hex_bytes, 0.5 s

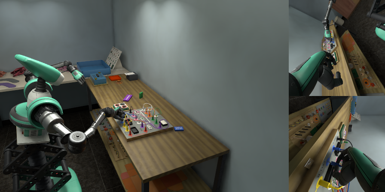R -157 809 1372, 75 64 19, -25 0 97, 1, tips 17 35 106, 19 56 108, 7 45 62, -10 43 55, -22 42 50. L -551 664 1709, 33 91 25, -59 -1 81, 13, tips 18 -27 107, 18 -67 107, 6 -44 74, -10 -40 66, -22 -39 60. Base. Camera 1667, 0 41 91, 100 0 0

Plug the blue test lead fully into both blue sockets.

8897FE802800800800FFF80D8867A381879B7AA80080080F800800800800800800800800800800800800DC9800800800800800800800800800800800800800800800800800800
